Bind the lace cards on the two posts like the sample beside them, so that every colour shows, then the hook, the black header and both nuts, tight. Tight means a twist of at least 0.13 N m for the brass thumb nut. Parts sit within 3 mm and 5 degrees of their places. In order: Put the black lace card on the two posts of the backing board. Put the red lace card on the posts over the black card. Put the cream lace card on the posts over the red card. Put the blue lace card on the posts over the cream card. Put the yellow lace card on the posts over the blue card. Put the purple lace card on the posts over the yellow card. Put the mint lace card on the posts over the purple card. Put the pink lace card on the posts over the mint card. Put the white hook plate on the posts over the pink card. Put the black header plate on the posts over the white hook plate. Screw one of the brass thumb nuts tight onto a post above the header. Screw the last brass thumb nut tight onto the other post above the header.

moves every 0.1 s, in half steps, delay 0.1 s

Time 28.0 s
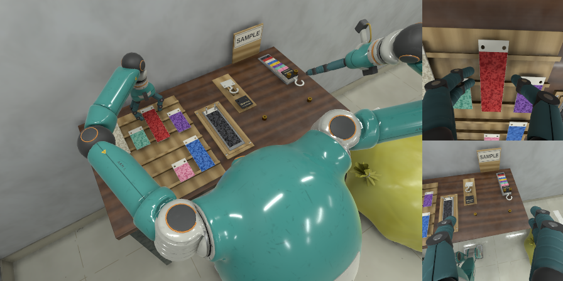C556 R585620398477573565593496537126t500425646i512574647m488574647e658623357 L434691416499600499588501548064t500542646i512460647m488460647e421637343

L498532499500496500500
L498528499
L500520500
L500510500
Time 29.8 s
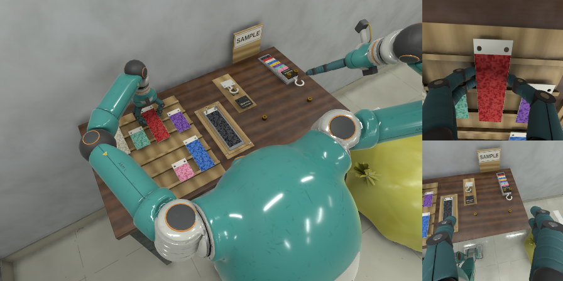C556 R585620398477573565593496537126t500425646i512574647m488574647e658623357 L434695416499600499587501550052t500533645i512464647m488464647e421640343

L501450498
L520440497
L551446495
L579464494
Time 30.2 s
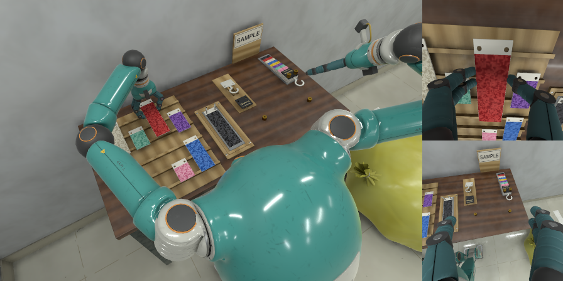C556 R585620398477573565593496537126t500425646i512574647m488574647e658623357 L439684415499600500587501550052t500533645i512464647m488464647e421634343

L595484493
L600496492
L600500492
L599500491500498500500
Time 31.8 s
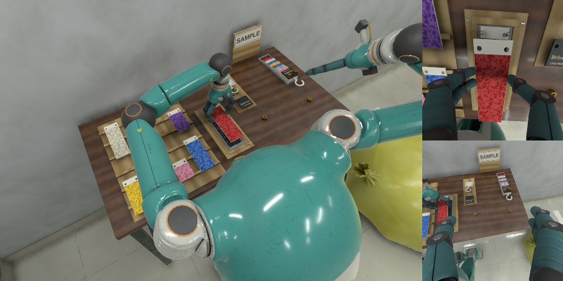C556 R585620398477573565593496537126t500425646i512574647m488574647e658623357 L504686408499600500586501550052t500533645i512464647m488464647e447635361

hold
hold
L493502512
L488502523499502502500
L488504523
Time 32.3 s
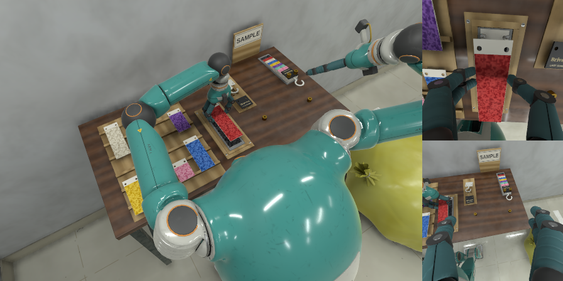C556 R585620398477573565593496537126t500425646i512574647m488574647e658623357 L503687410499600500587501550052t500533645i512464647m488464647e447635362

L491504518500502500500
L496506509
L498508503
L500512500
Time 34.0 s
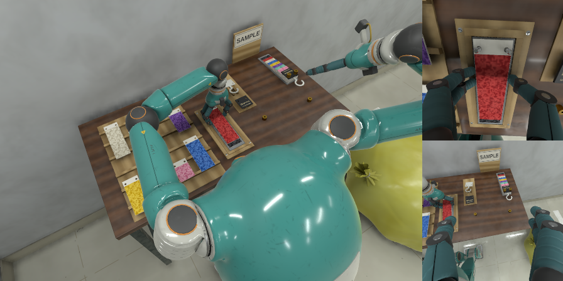C556 R585620398477573565593496537126t500425646i512574647m488574647e658623357 L502695413499600500587501549058t500536646i512461647m488462647e448639362

L498472499t500504500m500499500
L491454498
L478444496
L444460491
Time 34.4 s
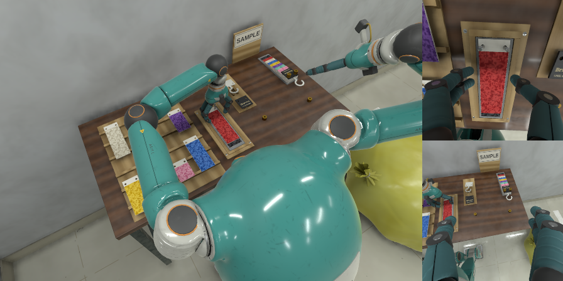C556 R586620398477573565593496537126t500425646i512574647m488574647e658623357 L500688413499600500587501549064t500540646i512459647m488460647e446634361

L413482483
L397496481
L395500480
L395500480
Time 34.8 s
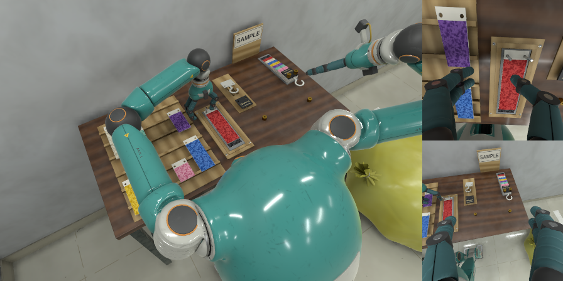C556 R585620398477573565593496538126t500425646i512574647m488574647e658623357 L481684410499600500587501549064t500541646i512459647m488460647e432634352

L395500480
L397500481
L397502481
L397500481500502500500
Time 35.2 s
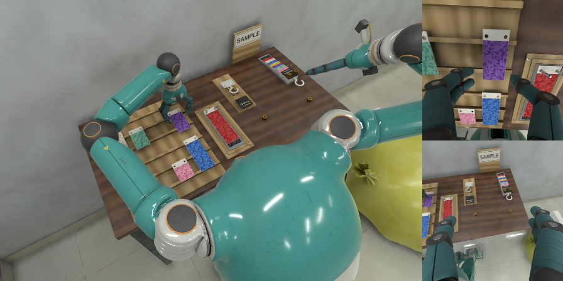C556 R585620398477573565593496538126t500425646i512574647m488574647e658623357 L459684406499600500587501549064t500541646i512459647m488460647e420634341

L395500480
L395500480500500500500
L397502481
L397500481
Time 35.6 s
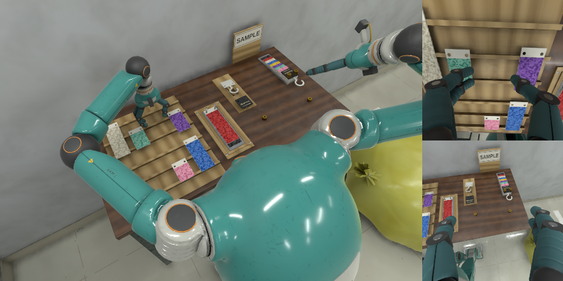C556 R585620398477573565593496538126t500425646i512574647m488574647e658623357 L436684402499600499587501548064t500541646i512459647m488460647e412634331

L397500481
L398500480
L400500481
L406504483
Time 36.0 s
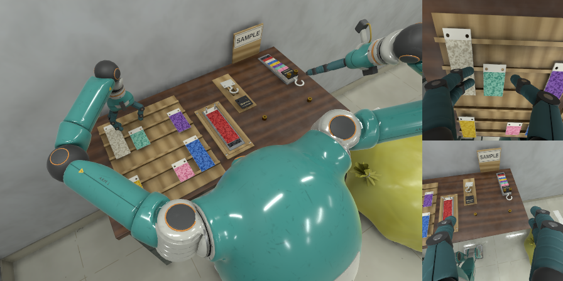C556 R585620398477573565593496538126t500425646i512574647m488574647e658623357 L413684398499600499587501549064t500541646i512459647m488460647e408634324

L419512485
L450524490502500501500
L480532497
L494522501
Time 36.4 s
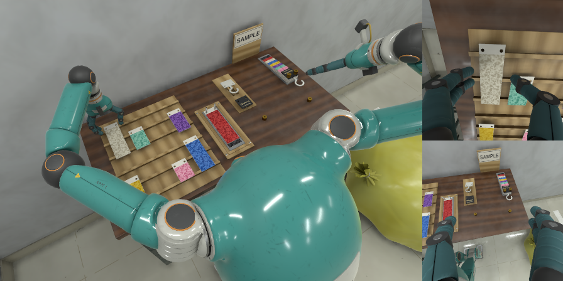C556 R585620398477573565593496537126t500425646i512574647m488574647e658623357 L399688396499600500588501548064t500541646i512459647m488460647e407636322

L500508500
hold
hold
L503512500
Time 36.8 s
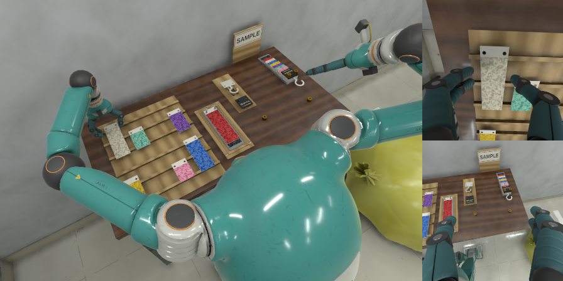C556 R585620398477573565593496537126t500425646i512574647m488574647e658623357 L398690396499600500588501548064t500541646i512459647m488460647e407637322

L504522498
L502530497500498500500
L501532496
L501526498500498500500
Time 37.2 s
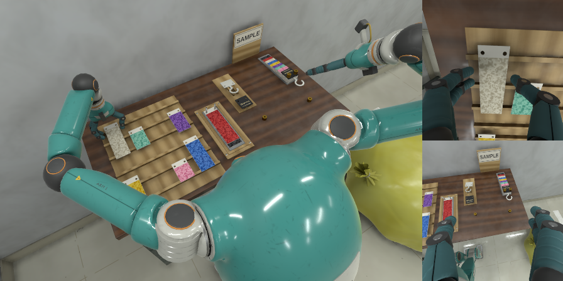C556 R585620398477573565593496537126t500425646i512574647m488574647e658623357 L399694395499600500587501549064t500541646i512459647m488460647e406639321

L500514500
L500506500
hold
hold
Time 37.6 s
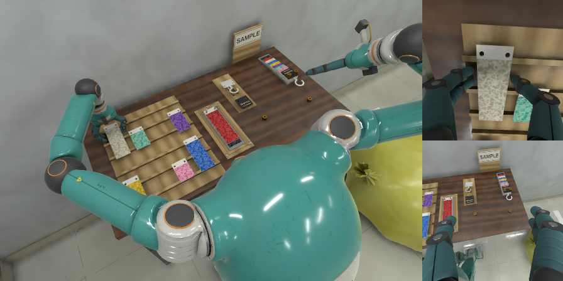C556 R585620398477573565593496537126t500425646i512574647m488574647e658623357 L399697395499600500587501550064t500541646i512459647m488460647e406640321

Lt500495500i500508500m500508500
L502500501i500511500m500510500
Lt500495500i500505500m500505500
Lt500495500i500505500m500505500
Lt500496499i500502499m500502499
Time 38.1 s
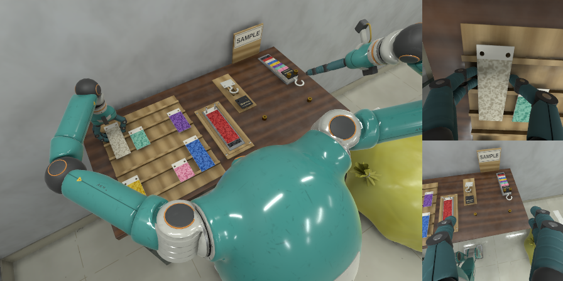C556 R585620398477573565593496537126t500425646i512574647m488574647e658623357 L399697395499600500587501550053t500537646i512466647m488466647e406640321

Lt500494499i500505499m500505499
Lt500491498i500507498m500506498
Li500506499m500506499
L500494500i500507499m500507499
L500484500t500491499
L500466500
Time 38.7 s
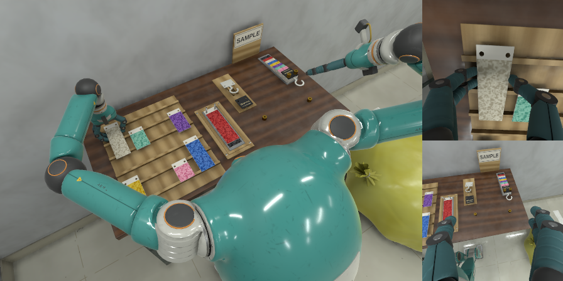C556 R585620398477573565593496537126t500425646i512574647m488574647e658623357 L399696395499600500587501550052t500536645i512467646m488467646e406639321

L503448500
L520440503
L551448508
L578462513498500499500
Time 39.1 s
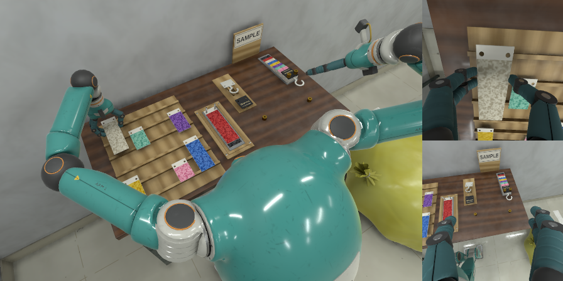C556 R585620398477573565593496537126t500425646i512574647m488574647e658623357 L402686396498600500587501550052t500536645i512467646m488467646e407634322

L593484516e510486520
L600496516
L601500518
L600500516
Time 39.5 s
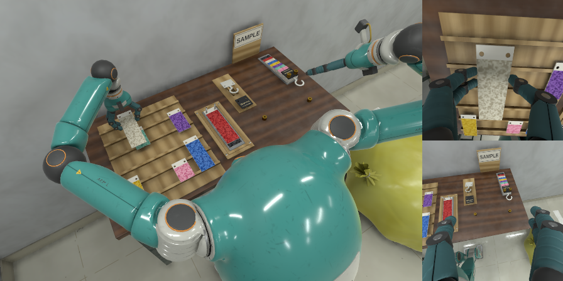C556 R585620398477573565593496537126t500425646i512574647m488574647e658623357 L423682399499600500587501550052t500536645i512467646m488467646e409633327

L601500515
L601500515
L601500518500500500500
L601500518
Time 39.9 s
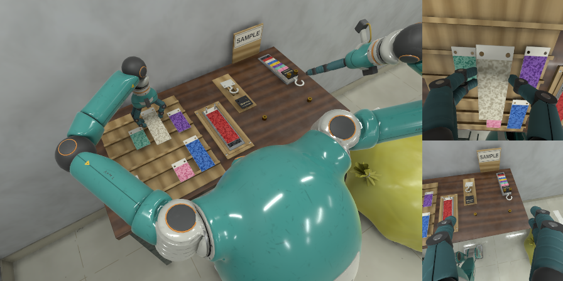C556 R585620398477573565593496537126t500425646i512574647m488574647e658623357 L445682402499600500587501550052t500536645i512467646m488467646e415633336

L600500516
L600500516
L600500516
L600498516
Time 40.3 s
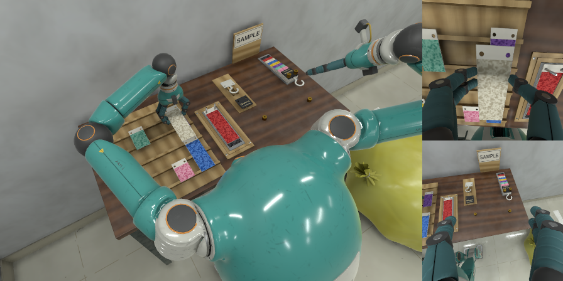C556 R585620398477573565593496537126t500425646i512574647m488574647e658623357 L467682405499600500587501550052t500536645i512467646m488467646e425633347

L600500516
L601500518
L600500516
L591502515
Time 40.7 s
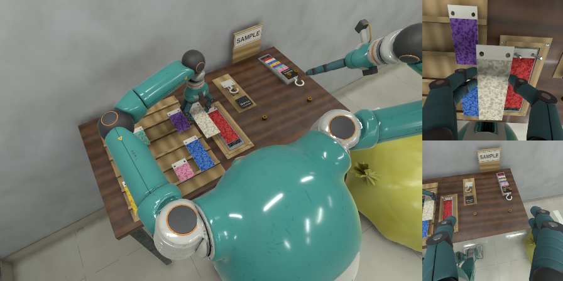C556 R585620398477573565593496537126t500425646i512574647m488574647e658623357 L489682408499600500587501550052t500536645i512467646m488467646e439632357

L573510512
L547516507
L520520503
L504516501
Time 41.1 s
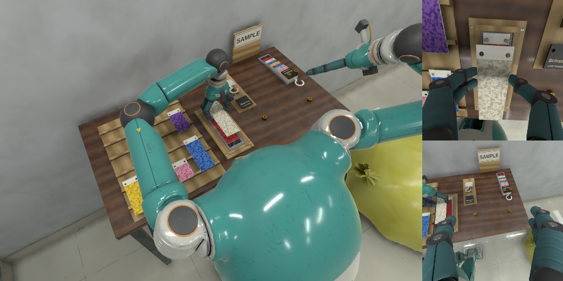C556 R586620398477573565593496537126t500425646i512574647m488574647e658623357 L503685410499600500587501550052t500536645i512467646m488467646e447634361

L498508499500500500500
hold
hold
hold
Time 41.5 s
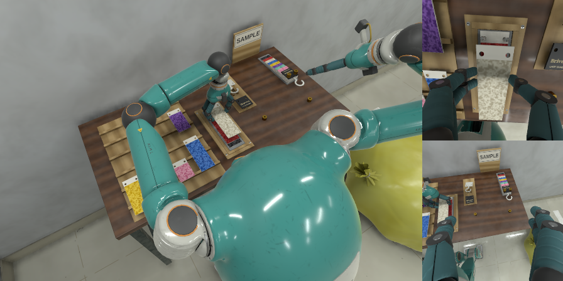C556 R586620398477573565593496537126t500425646i512574647m488574647e658623357 L503686410499600500587501550052t500536645i512467646m488467646e447634361

L492500511
L486502522
L486502522
L490504517
L493506510
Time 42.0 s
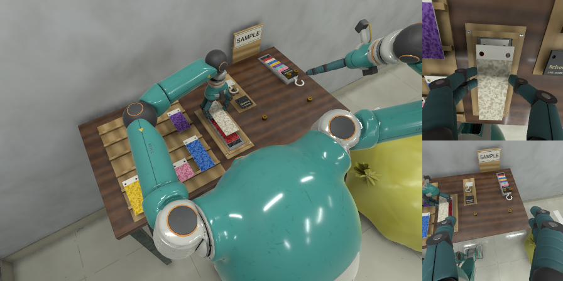C556 R585620398477573565593496537126t500425646i512574647m488574647e658623357 L501687414499600500587501550052t500536645i512467646m488467646e448634362

L498510503500498500500
L500512500
L500514500
L500516500
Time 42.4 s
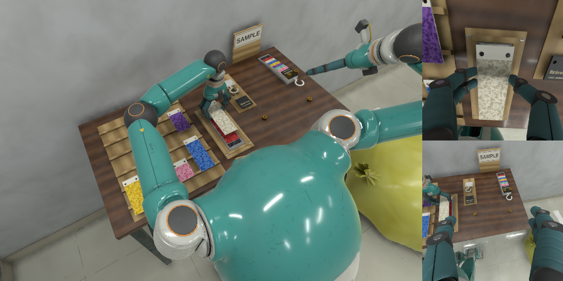C556 R585620398477573565593496537126t500425646i512574647m488574647e658623357 L500689414499600500586501551052t500536645i512467646m488467646e448636362

L500518500
L500512500
hold
hold
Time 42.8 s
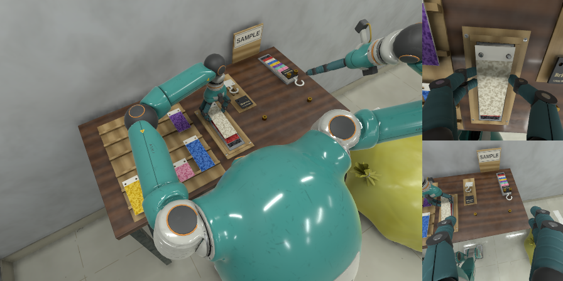C556 R585620398477573565593496537126t500425646i512574647m488574647e658623357 L500692414499600500586501551052t500536645i512467646m488467646e448637362

L500510500t500493499i500505500m500505500
L500520500t500498500i500502500m500502500
L500520500t500501500i500499500m500499500
L500510500t500502500i500498500m500498500
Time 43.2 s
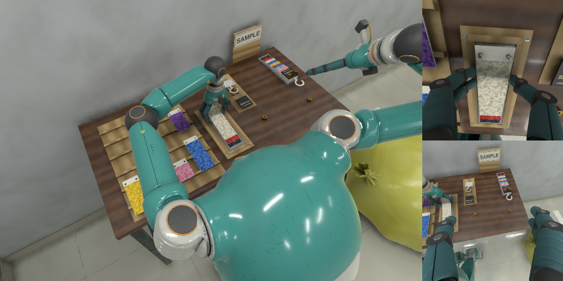C556 R585620398477573565593496537126t500425646i512574647m488574647e658623357 L500694414499600500586501551052t500536646i512467647m488466647e448638362

Lt500504500i500496500m500497500
L500498500t500505500i500494500m500494500
L500488500i500495500
L500474500t500502500
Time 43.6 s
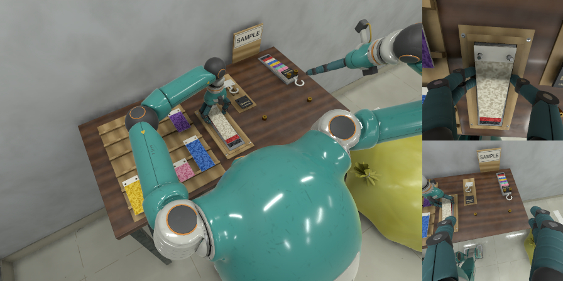C556 R585620398477573565593496537126t500425646i512574647m488574647e658623357 L500694414499600500586501551062t500541646i512462647m488461647e448638362

L498458496500502500500i500498500
L492448484
L476458458
L461478434
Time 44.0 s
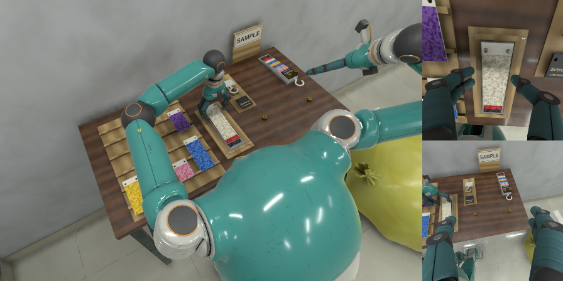C556 R586620398477573565593496538126t500425646i512574647m488574647e658623357 L498685410499600500587501550064t500541646i512460647m488460647e443634360

L454492421
L453498418497502500500
L453500418
L455502420
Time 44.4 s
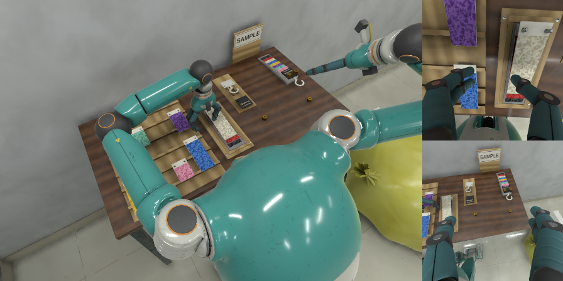C556 R585620398477573565593496538126t500425646i512574647m488574647e658623357 L487684393499600500587501549064t500541646i512460647m488460647e428634349

L457506426500502500500
L462514437
L478524462
L493530485
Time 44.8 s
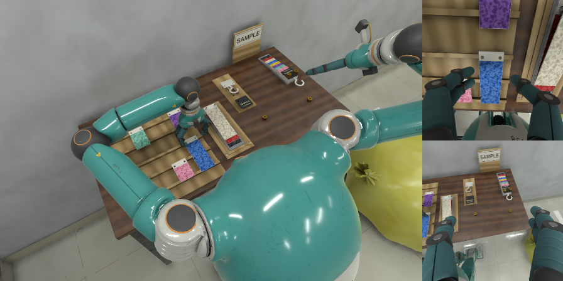C556 R585620398477573565593496538126t500425646i512574647m488574647e658623357 L479687380499600500588501548064t500541646i512460647m488460647e418636339

L498522499
hold
L500500500
hold
L500502500
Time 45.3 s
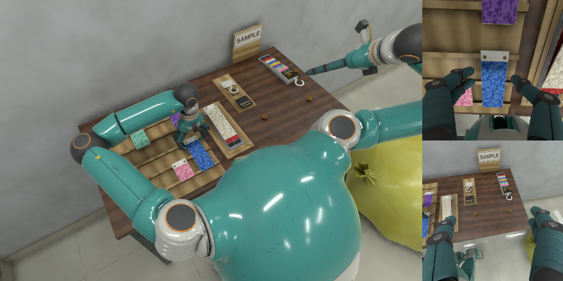C556 R585620398477573565593496537126t500425646i512574647m488574647e658623357 L479689379499600500588501548064t500541646i512460647m488460647e417637339

L502512501
L503522500
L503530500500498500500
L503534502
